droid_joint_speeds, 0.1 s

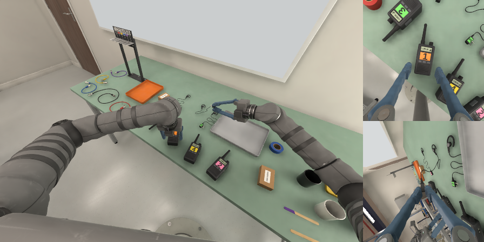R joints 39 42 -44 92 -93 43 -137, 651 -107 142, 48 81 -34, -32 -20 -93, 8. L joints 59 32 -73 115 91 -119 117, 497 100 64, 28 1 -96, 4 -100 0, 68. Camera 98 9 625, 67 8 -74, 11 -99 0

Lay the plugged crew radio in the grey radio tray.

[0.00, 0.00, 0.00, 0.00, 0.00, 0.00, 0.00, 1.00, 0.00, 0.00, 0.00, 0.00, 0.00, 0.00, 0.00, 0.45]
